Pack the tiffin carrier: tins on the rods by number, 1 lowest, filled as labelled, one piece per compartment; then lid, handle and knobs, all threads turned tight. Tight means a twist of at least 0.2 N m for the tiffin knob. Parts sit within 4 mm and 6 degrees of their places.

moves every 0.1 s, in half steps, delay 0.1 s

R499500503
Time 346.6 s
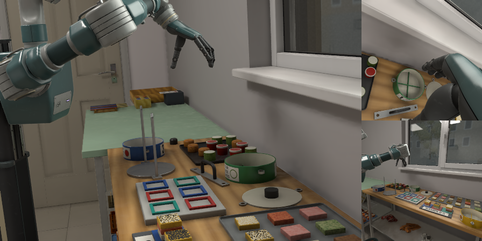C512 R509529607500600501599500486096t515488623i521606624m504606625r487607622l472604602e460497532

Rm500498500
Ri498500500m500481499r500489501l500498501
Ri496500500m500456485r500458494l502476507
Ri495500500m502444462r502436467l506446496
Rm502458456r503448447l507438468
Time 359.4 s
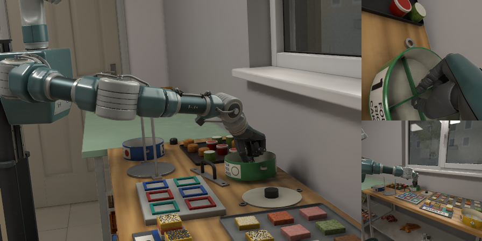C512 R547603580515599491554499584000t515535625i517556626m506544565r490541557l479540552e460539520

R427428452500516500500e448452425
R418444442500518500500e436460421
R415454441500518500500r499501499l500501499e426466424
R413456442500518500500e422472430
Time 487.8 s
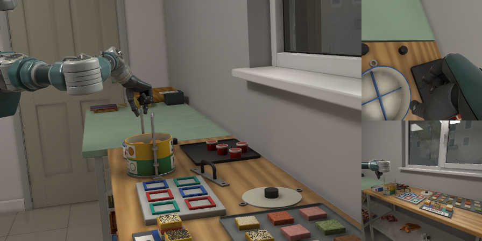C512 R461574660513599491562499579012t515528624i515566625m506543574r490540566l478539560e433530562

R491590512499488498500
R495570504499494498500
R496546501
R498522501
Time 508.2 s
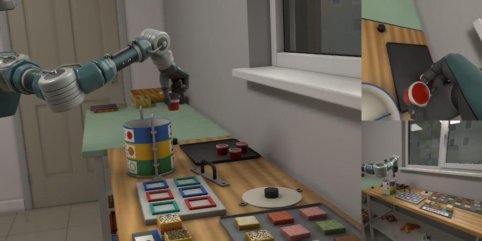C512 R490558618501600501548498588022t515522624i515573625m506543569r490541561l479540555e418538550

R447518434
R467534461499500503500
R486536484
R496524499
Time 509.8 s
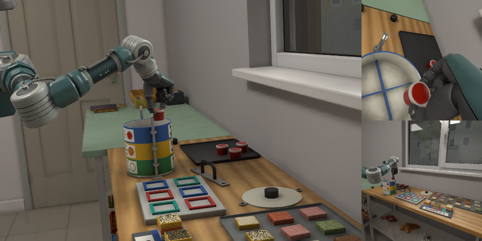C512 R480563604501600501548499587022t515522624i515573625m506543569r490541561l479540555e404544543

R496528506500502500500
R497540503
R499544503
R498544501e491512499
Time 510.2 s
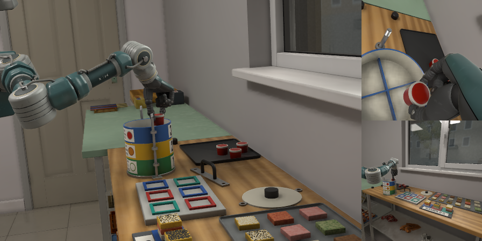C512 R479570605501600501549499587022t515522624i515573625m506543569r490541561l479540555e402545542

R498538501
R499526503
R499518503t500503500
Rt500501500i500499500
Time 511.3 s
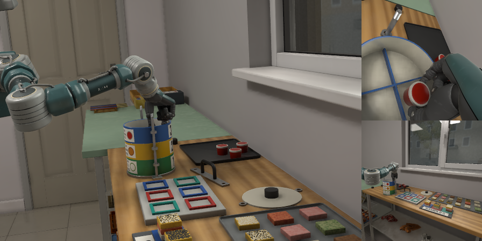C512 R479578605501600501549499587027t515518624i515577625m506543569r490541561l479540555e401547542

Rm500500504r500499503l500499503
Rm500500503r500500502
Rt500499500m500500502r500500502l500500502
Rr500500502
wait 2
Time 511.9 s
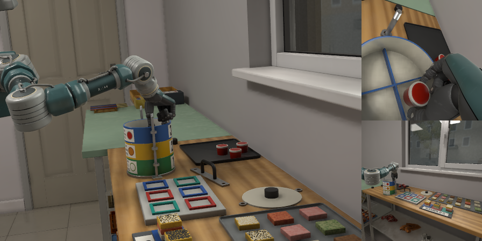C512 R479578605501600501549499587030t515516624i515578625m506543574r490540566l478539559e401547542

R498482501
R499462503t500497500i500503500
R510440511
R525432523501500502500e549484519
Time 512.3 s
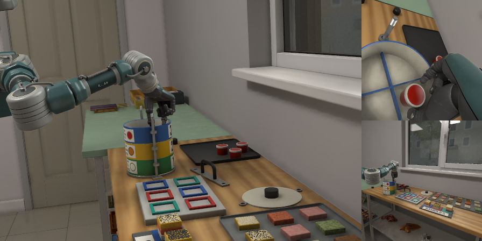C512 R480573605501600501549499587032t515515624i515579625m506543574r490540566l478539559e401546542

R551448541
R573474557
R582494564501498502500
R583504566
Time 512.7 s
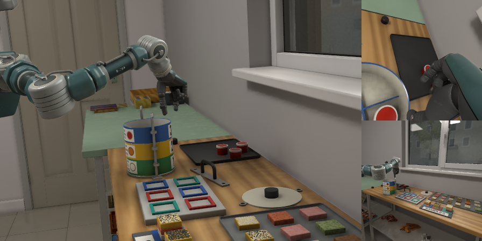C512 R494564616499600502549499587034t514513624i515581625m506543574r490540566l478539559e419538550

R585506565
R582508564500500500500
R582514562
R579524561502500499500
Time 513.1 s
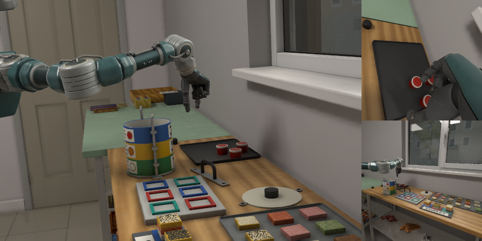C512 R510565628498600502548500588034t514513624i515581625m506543574r490540566l478539559e431531560

R576538558502498499500
R569552552
R555572542
R541584532e533504569
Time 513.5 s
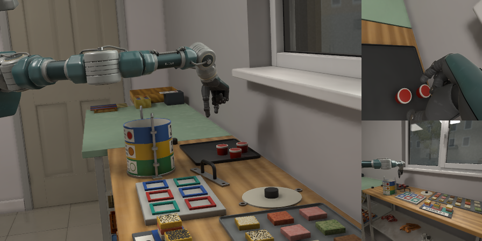C512 R526574640497600503547499588034t514513624i515581625m506543574r490540566l478539559e444525577

R526590520
R515584512
R504568505500500500500
R498544501
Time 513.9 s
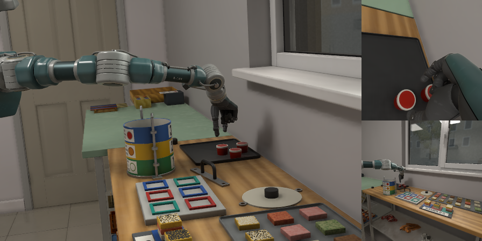C512 R531593644497600502547499588034t514513624i515581625m506543574r490540566l478539559e449528589

R496520499
R496506499
hold
hold
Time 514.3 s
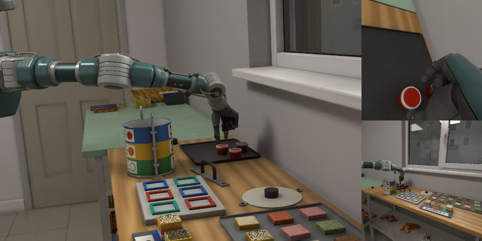C512 R532597644497600503548499588034t514513624i515581625m506543574r490540566l478539559e450530591

hold
hold
R494496500
R493494498
R493496498
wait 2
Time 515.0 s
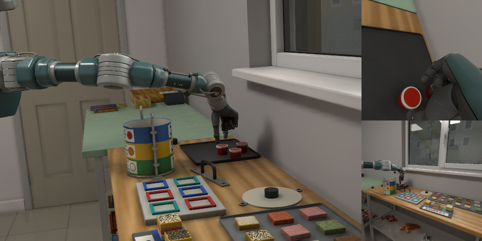C512 R531597644497600503547499588034t514513624i515581625m506543574r490540566l478539559e450530590

hold
R496508499
R497518499t500504500i500497500
R498524501t501504500
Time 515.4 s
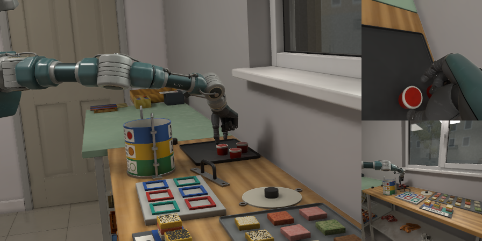C512 R531598644497600503547499588034t514513624i515581625m506543574r490540566l478539559e450530590

R496524501t501505500i501495500m500500498r500500498l501500498
R496520501t500501500i500499500m500500501r499500500l501500500
R496518499t500504500i500496500m500500499r500500499l500500499
R496510499t500499500i500501500m500500501r500500501l500500501
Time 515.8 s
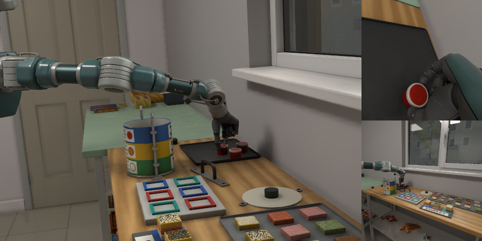C512 R532603644497600503548499588028t515517624i515577625m506543574r490540565l479539559e450533592

hold
Rt500498500i500501500
Rt500503500i500497500
Rt500505500i500495500
Rt500505500i500495500
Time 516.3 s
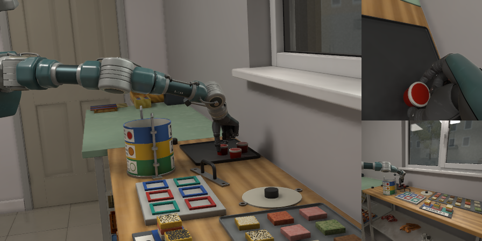C512 R532605644497600503548499588025t515519624i515574625m506543574r490540566l479539559e450533592

Rt500505500i500495500
Rt500503499i500496499r500500499
Rt500504499m500500497r500500498l500500498
Rt500505499i500495499r500500497
Rm500500497r500500497l500500497
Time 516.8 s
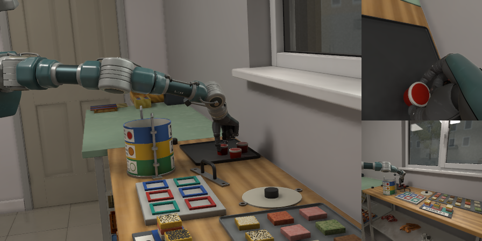C512 R532605644497600503548499588023t515520624i515573625m506543572r490540565l479539558e450533592

Rm500500497
hold
Rr500501498l501501499
R496494499
R496480499
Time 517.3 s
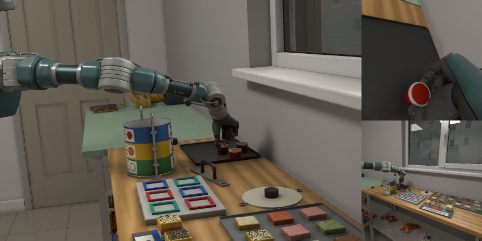C512 R532605644497600503548499588022t515521624i515573625m506543569r490540561l479540556e450533592

R494458500
R491432499e494472483
R486410496e489468474
R474398492e482470462
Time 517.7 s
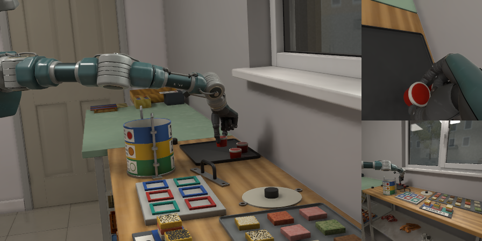C512 R531592644497600503547499588022t515521624i515573625m506543569r490541561l479540555e449528588

R461398486e474476450
R446404479
R433416473
R421430469500498500500
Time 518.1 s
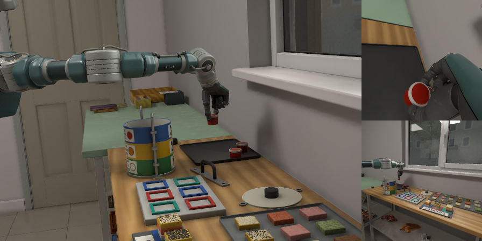C512 R522574640497600503547499588022t515521624i515573625m506543569r490541561l479540555e444525578

R411442466
R404454464
R399464462
R399472460500498500500
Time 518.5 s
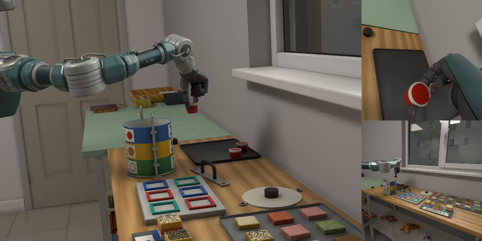C512 R504563633498600503547499588022t515521624i515573625m506543569r490541561l479540555e433530563

R399472460e440542451
R397472462501496502500
R397472462
R397474460
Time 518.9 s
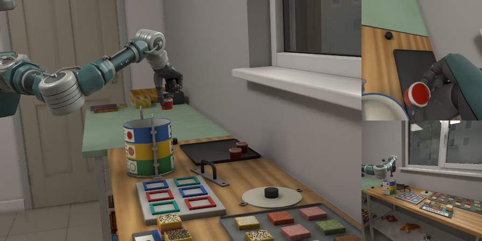C512 R483558624499600503546498589022t515521624i515573625m506543569r490541561l479540555e420539551

R399480462e436536470
R411504466499498503500e436538474
R429530474e434536477
R457542486e447526483
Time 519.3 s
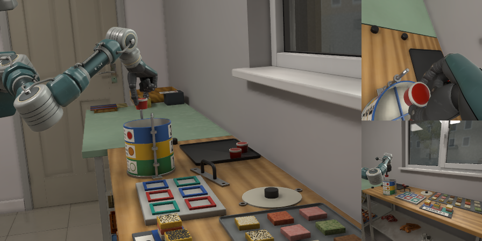C512 R463558615499600502545499589022t515521624i515573625m506543569r490541561l479540555e403549543

R481538494501498502500
R496524501
R499508503
hold
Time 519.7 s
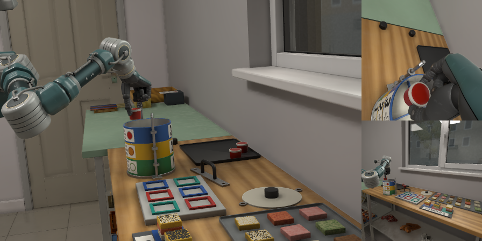C512 R461563614498600503545499589022t515521624i515573625m506543569r490541561l479540555e398550542

hold
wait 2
R501500502
R501502504
hold
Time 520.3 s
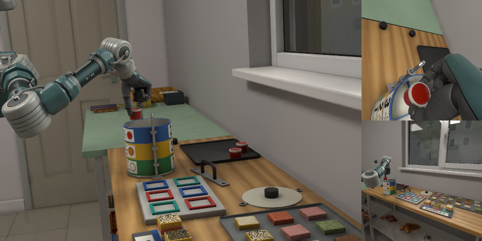C512 R461563615498600503545499589022t515521624i515573625m506543569r490541561l479540555e399550542

hold
R498498501
R498500501
R500514500
R500528500498500501500t499505499i501495499m500500499
R498540501
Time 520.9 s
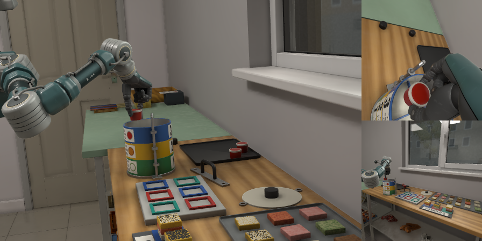C512 R461565615498600503545499590022t515521624i515573625m506543569r490541561l479540555e398550542

R499544503e484512497
R498542501e485516499
R498536501
R499526503
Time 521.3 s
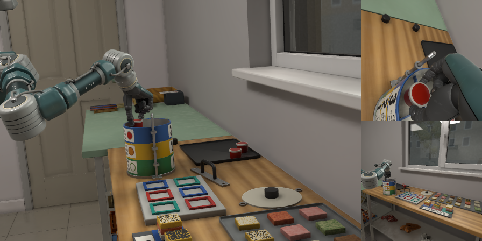C512 R461573614497600502545500590022t514521624i515572625m506543568r490541561l479540555e395552541

R499518503t501504500i501497500
Rt500501500i500499500
Rt500499500i500501500
Rt500499500i500501500
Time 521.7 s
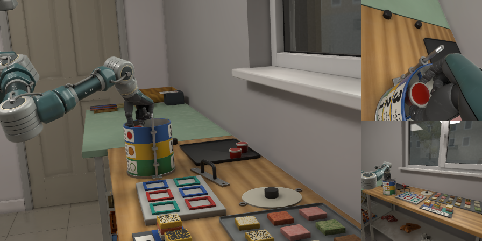C512 R461578614497600502545500589023t514521624i515573625m506543568r490541561l479540555e394553541

Rt500498500i500502500
Rt500498500i500502500
Rt500497500i500502500
Rt500498500
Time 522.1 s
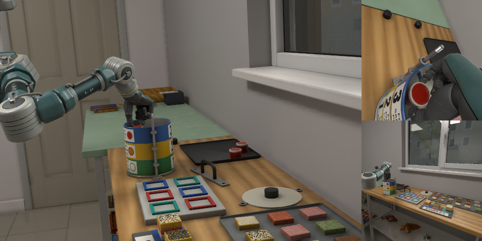C512 R461578614497600502545500589026t514518624i515575625m506543568r490541561l479540555e394553541

Rt501498500i500501500m500500502r500500502l500500502
Ri500501500m500500504l500499502
Ri500501500m500500505r500500503l500499503
Ri500501500m500500504
Rr500500502l500500502
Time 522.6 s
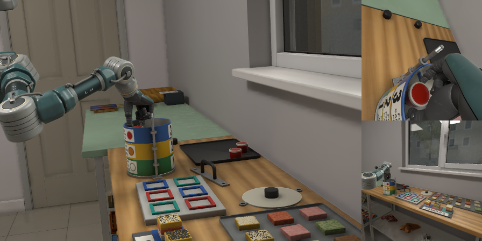C512 R461577614497600502545500589029t514516624i515577625m506543572r490541563l479540557e394553541

Rr500500502
Rm500500501l500500501
R498496501
R498482501
R501462502t501497500i500503500
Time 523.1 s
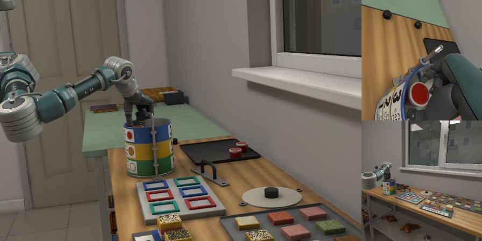C512 R461577614497600502545500589029t515516624i515577625m506543574r490541566l479539559e394553541

R513438506499506498500e530488506
R528426507499514498500t500497500e545482512
R548446510500526500500e547478513
R564478513500534500500e542474511
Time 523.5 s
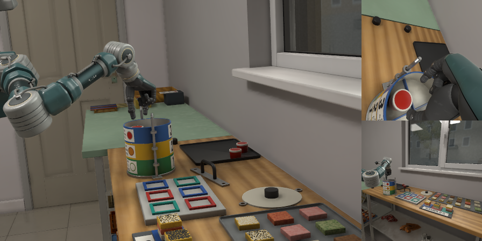C512 R465564615498600502551499586034t515513624i515580625m506543574r490541566l479539559e399550542

R570498513498538501500e543472512
R572502512497538499500e544476516
R570502513499538498500
R570502513499538498500
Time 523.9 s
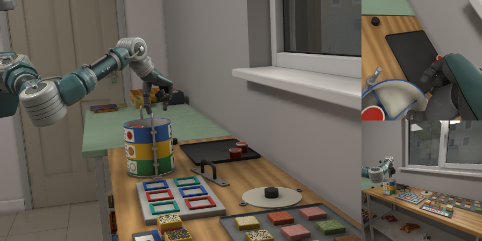C512 R481563618498600502572500569034t515513624i515580625m506543574r490541566l479539559e409544545

R570504513499538498500
R570504513499538498500
R570504513499538498500
R570502513499538498500
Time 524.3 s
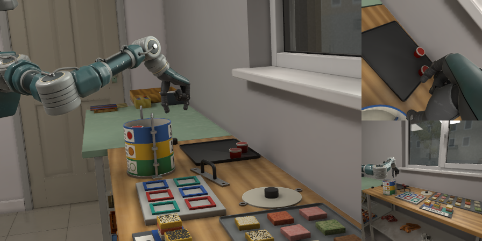C512 R496564620498600502588500547034t515513624i515580625m506543574r490541566l479539559e418539550

R570502513497538499500
R570502511497538497500
R570504511499538496500
R570504511499538498500
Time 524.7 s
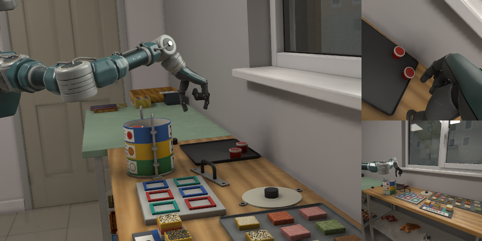C512 R514565623500600502598500518034t515513624i515580625m506543574r490541566l479539559e431531560

R570504511499538498500
R570510511497538499500
R570526511497538499500
R568544512499538498500
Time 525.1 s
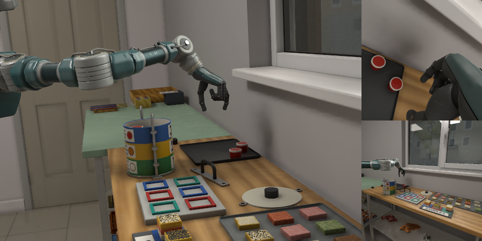C512 R529568626499600501599501490034t515513624i515580625m506543574r490541566l479539559e441526573

R558568509499532498500e537490568
R545586507499526498500e531494563
R529594504499518498500
R516590503499510498500
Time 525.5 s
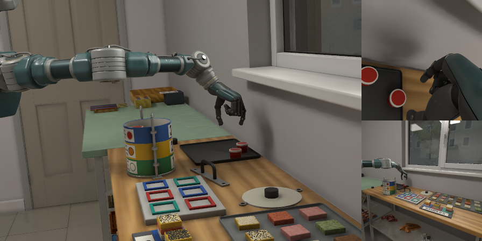C512 R540585628500600501596500471034t515513624i515580625m506543574r490541566l479539559e448525586

R504572501
R497546499
R496522499
hold
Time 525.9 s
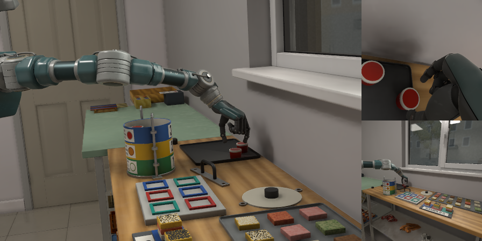C512 R541597628500600500595500469034t515513624i515580625m506543574r490541566l479539559e449528589

hold
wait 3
R495496498
hold
R496496499
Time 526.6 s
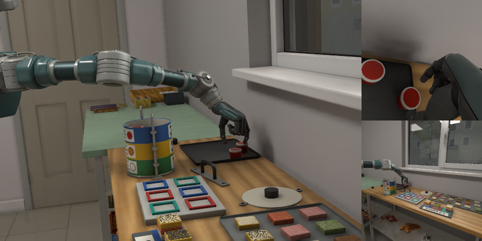C512 R541597628500600500595500469034t515513624i515580625m506543574r490541566l479539559e449528589

hold
hold
R496508499
R494520500502502499500t500504500i500497500
R494526500m500500499
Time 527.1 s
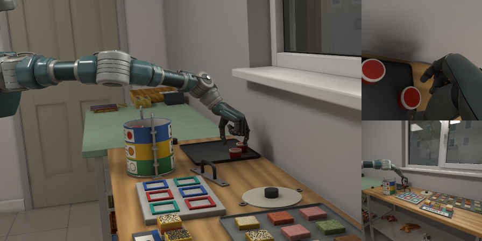C512 R541599628500600501595500469033t515513624i515580625m506543574r490541566l479539559e449528589

R496526499t500505500i500496500m500500497r500500498l500500498
R498522501t500501500i500499500m500501500r500499500l500499500
R496518501t500504500i500496500m500500499r500500499l500500499
R496510501t500499500i500500501m500500502r500500501l500500501
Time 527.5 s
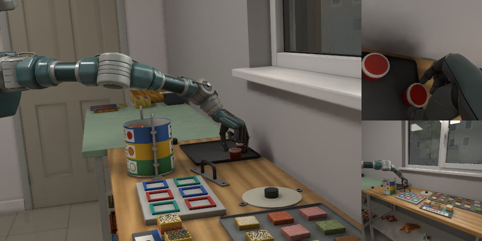C512 R541604628500600501595500468028t515517624i515577625m506544573r491540565l478539559e450530590

Ri500501500
R496498499t500499500i500501500
Rt500503500i500496500
Rt500505500i500495500
Rt500505500i500495500
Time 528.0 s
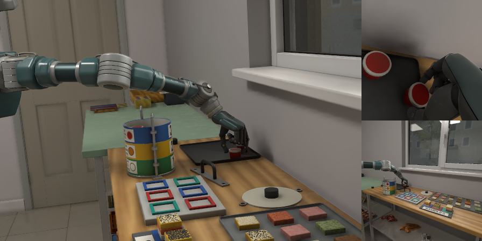C512 R541605628500600501595500468027t515517624i515576626m506543574r491540566l478539559e450530591

Rt500501500i500499500
Rt500503499i500495499m500500499l501500499
Ri500494499m500500497r499500498l501500498
Rt500505499r500500497l501500497
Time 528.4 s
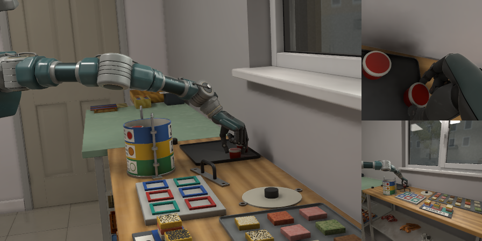C512 R541605628500600501595500468024t515520624i515574626m506543574r491540566l478539559e450530591

Rm500500497
Rm500500497r500500497l500500498
Rl500501498
Rm500500498r499501498
R496494499
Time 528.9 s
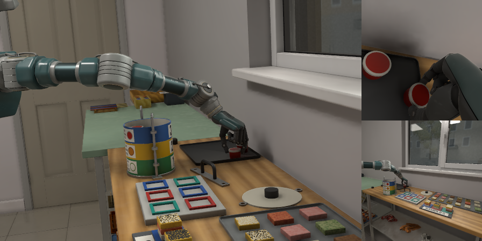C512 R541605628500600501595500468023t515520624i515572625m507543569r490541561l479540555e450530591

R496478499
R496458499
R493430498
R486408496
